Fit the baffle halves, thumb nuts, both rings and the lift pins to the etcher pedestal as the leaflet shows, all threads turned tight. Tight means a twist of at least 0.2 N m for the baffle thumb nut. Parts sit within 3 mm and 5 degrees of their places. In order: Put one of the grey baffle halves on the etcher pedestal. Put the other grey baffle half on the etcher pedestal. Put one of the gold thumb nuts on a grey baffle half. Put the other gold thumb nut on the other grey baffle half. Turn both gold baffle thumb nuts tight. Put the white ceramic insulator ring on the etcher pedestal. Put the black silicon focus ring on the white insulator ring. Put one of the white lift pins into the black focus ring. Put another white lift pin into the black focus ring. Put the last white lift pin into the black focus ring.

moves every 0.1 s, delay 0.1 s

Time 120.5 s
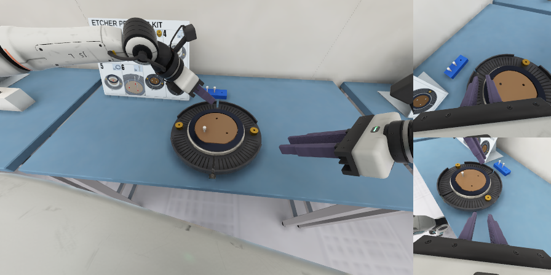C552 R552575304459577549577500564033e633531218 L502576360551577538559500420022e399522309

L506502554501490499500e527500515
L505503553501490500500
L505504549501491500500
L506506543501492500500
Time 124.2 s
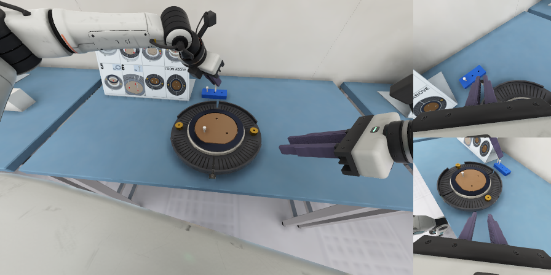C552 R552575304458577549576500564033e633531217 L509572372538576552581500441009e411516314

L500493449499495501500e499487496
L500493450499495500500e502486497
L500499456499495500500e505489499
L500506464499496500500
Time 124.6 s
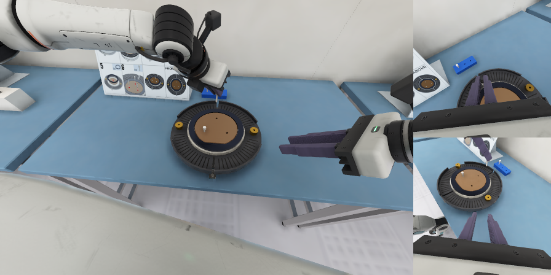C552 R552575304458577549577500564033e633531218 L509569350534576555586500448009e412511313

L500513478
L501515491
L501514497
L500509499
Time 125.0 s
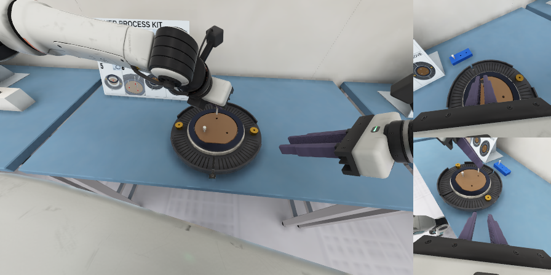C552 R552575304458577549577500564033e633531218 L509574342532577556587500450009e414513314

L500504500
hold
hold
hold
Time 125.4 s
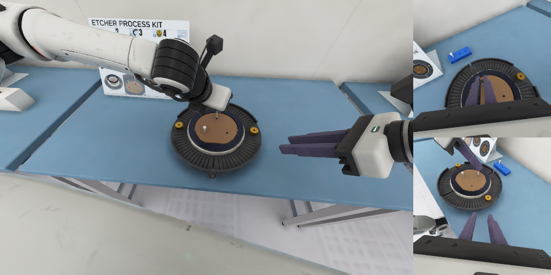C552 R552575304458577549577500564033e633530218 L509575342532577556587500450009e413513314

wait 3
L500501500
L500504500
L500506499
L500505500
L500505500
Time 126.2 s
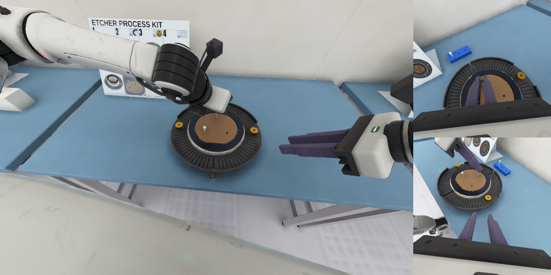C552 R552575304458577549577500564033e633531218 L509577342532577556587500450009e414514314

L499506500
L500506499
L500505499
L500505500
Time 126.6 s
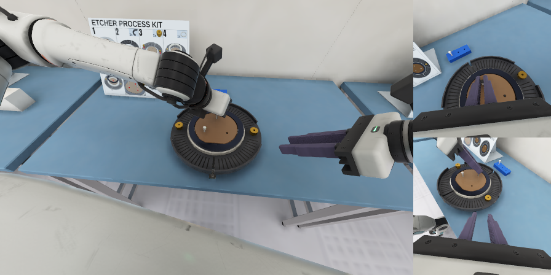C552 R552575304458577549577500564033e633531218 L509579342532576556587500450009e414516315

L500506500
L500505499500500500510
L500503499
L500502499
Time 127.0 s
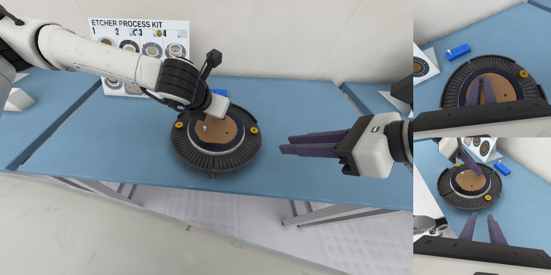C552 R552575304458577549577500564033e633531218 L509581342532576556587500450009e414517315

hold
hold
hold
hold
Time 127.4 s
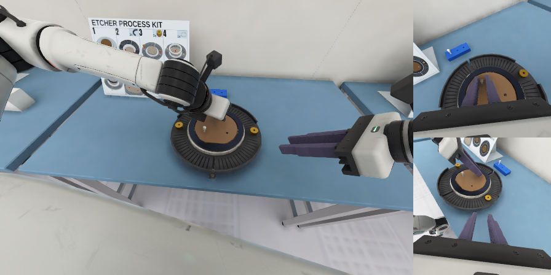C552 R552575304458577549577500564033e633531218 L509582342532577556587500450019e414517315

hold
hold
L500490501
L499482503500499500500
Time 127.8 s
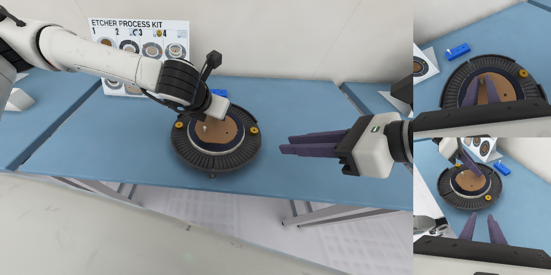C552 R552575304458577549577500564033e633530218 L509581342532577556587500450019e414517315

L496483517500498500500e497489496
L494490533500496500503
L492496544500495500500
L490501548500494500500
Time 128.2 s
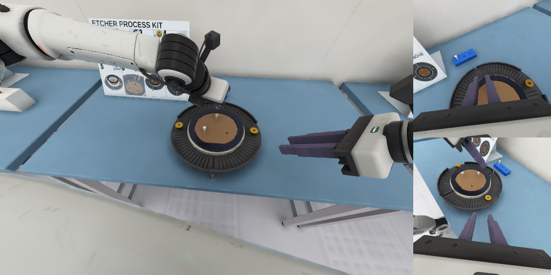C552 R552575304458577549577500564033e633531218 L507575352530577557589500454020e413514314

L489502550500494500500
L490503550501494500500e506505503
L490502551501494500500e508501503
L490502550501494500500
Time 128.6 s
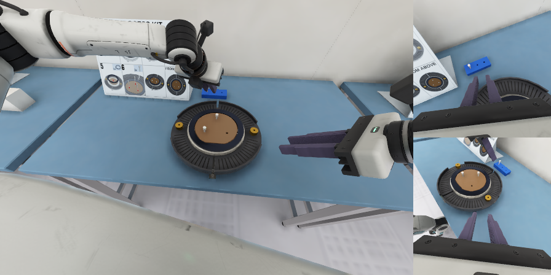C552 R552575304459577549577500564033e633530218 L503576374524577559593500463022e414516315

L491504546501495500500
L493507539500496500500
L496509526500497500500
L501511513
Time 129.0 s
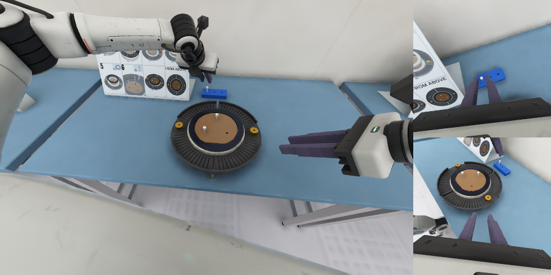C553 R552575304459577549577500564033e633531217 L499579393520577560595500469022e420519317

L501508505
hold
hold
hold
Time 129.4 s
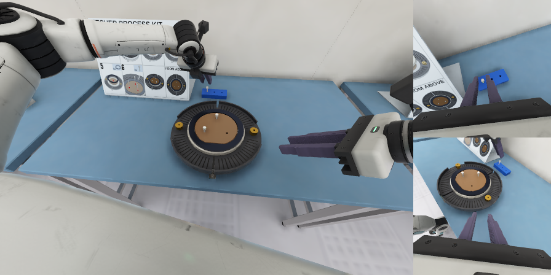C552 R552575304458577549577500564033e633531218 L499581395519577561595500470022e421521318

hold
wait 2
L501505504
L502512507501499500500
L502517507
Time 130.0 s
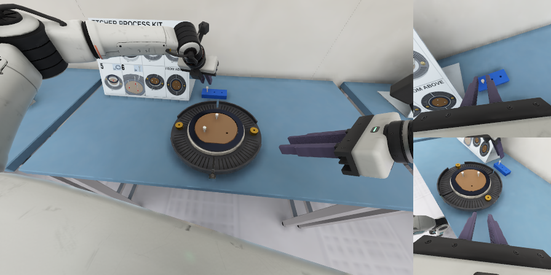C552 R552575304458577549577500564033e633531218 L499584396519577561595500470022e422522318

L502517507
L501514505
L501511502500500500478
L501506501
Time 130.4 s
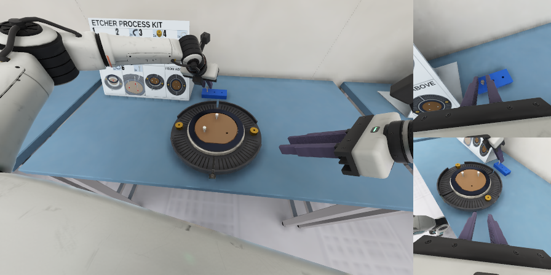C552 R552575304458577549577500564033e633531218 L500589398519576562596500471022e423525319

L501502501
L500501500
hold
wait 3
L500490500
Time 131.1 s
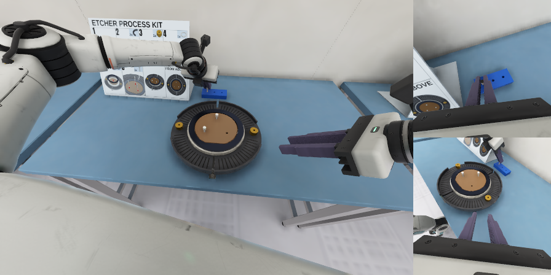C552 R552575304458577549577500564033e633531218 L500590399519576562596500471009e424526319

L500478499
L502467493500502500500e496481497
L504465483500503500500
L507473468500505500500
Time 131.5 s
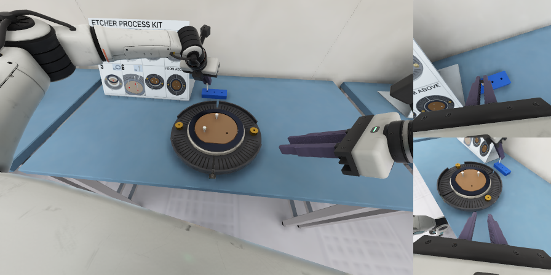C552 R552575304458577549577500564033e633531217 L501580396520576562595500469009e422519318

L510486454499508500500
L512492448500509500500
L513493446500509500500
L513493446499509500500e491489494
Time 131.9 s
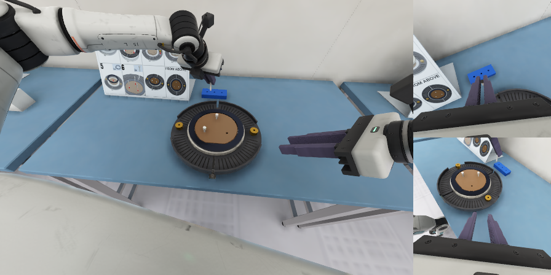C552 R552575304458577549576500564033e633531218 L505574379526576560592500460009e416516316

L513493446499509500500
L512494446499509501500
L512494446499509501500
L513493446499509500500
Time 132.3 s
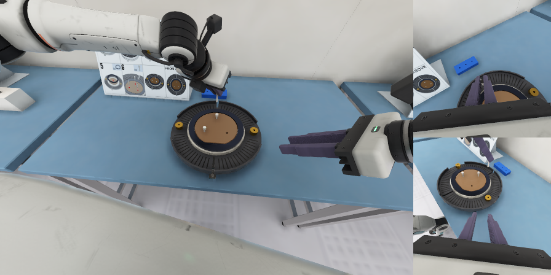C552 R552574304458577549577500564033e633530218 L510570353534576555584501446009e413512313

L513494446499509500500e505490499
L512499450499508500500e509492501
L510505458499507500500e510495502
L507512474499505500500
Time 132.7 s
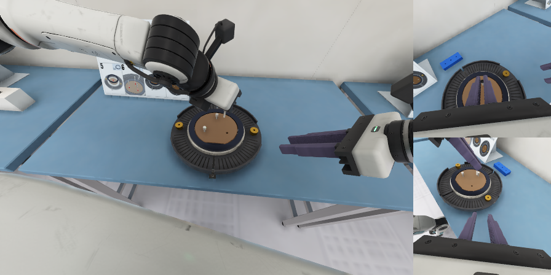C552 R552575304458577549577500564033e633531218 L516569330541576550577500436009e416509314

L503516489
L501515497500501500500
L500510499
hold
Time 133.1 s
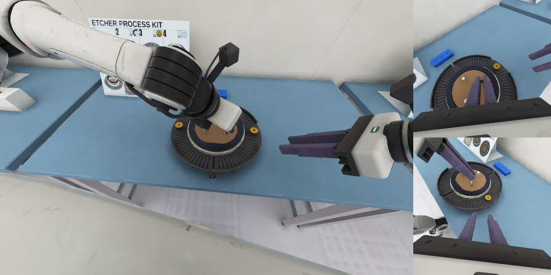C553 R552575304458577549577500564033e633531218 L517575325542577548575500434009e417511315

L500501500
hold
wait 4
L500502500
L500504500
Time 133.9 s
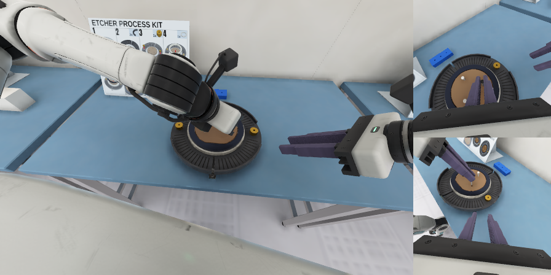C552 R552575304458577549577500564033e633531218 L517575325543577548575500434009e417512315

L501505500
L501505500
L500505500
L499505500
